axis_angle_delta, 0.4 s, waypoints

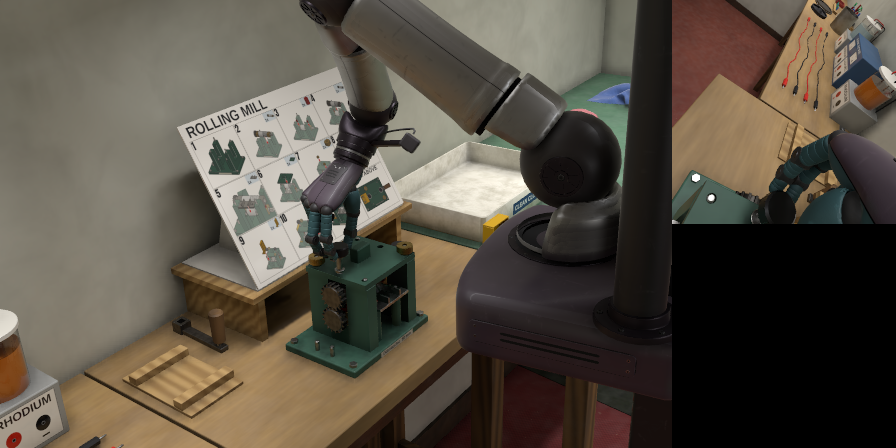R 453 -101 186, -1 0 -100, 26 97 0, 25, tips 14 26 124, 24 66 125, 6 67 125, -10 41 57, -21 41 51. Camera -195 950 798, 48 -77 -42, -86 -50 -6

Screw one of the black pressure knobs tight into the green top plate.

position: 0.0 0.1 0.1; rotation: -0.01 0.00 -1.00 59.7; gripper: 1.0; thumb: 0.2 1.5 -0.4; index: -0.1 -0.8 -0.2; middle: 0.0 -0.6 -0.2; ring: -0.1 0.1 -0.1; little: 0.0 0.1 0.0
